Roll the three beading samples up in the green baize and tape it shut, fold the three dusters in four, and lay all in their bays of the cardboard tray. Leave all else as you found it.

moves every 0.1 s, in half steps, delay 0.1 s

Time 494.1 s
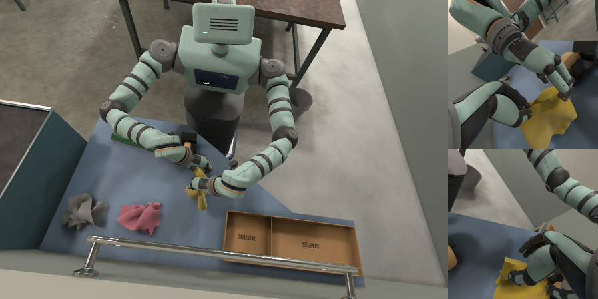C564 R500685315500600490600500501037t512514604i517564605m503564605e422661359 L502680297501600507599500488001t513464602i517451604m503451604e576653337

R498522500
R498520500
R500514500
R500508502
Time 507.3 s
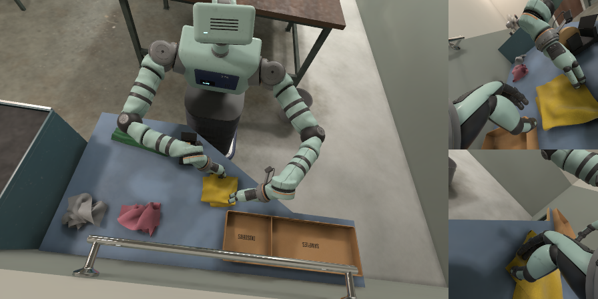C564 R519715321500600500597500478021t513523604i518556605m503558605e431675358 L538694290485599505596513523028t513480604i518440605m503440605e612665349

hold
Rt500503499i500498499
Rt500502500i500498500m500498500
hold
R500500502t500502500
Rt500502500i500498500m500498500
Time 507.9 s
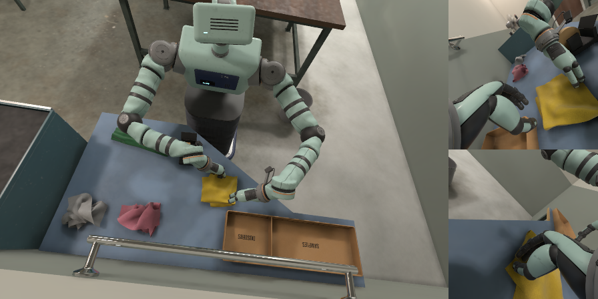C564 R519715321500600500597500478009t514531603i518551604m504554604e431675359 L538694290485599505596513523028t513480604i518440605m503440605e612665349

hold
R497500503t500502499i500498499
Ri499498499m500498500
hold
Rt499501500i500499500
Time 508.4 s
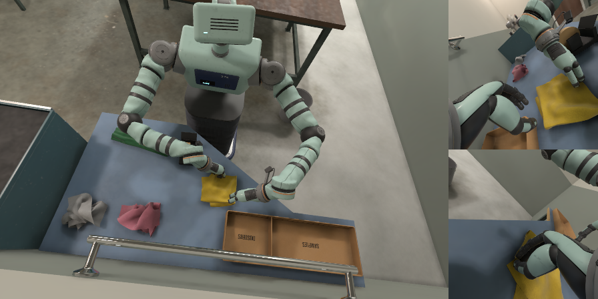C564 R519715321500600500597500478004t514533602i517548604m504551604e431675359 L538694290485599505596513523028t513480604i518440605m503440605e612665349

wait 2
Rt500501500
Ri500499500
Rt500501500
hold
R500498502
R500492500501500504500t500501500
R500484500503500507500
R502478498502500509500i500499500m500499501
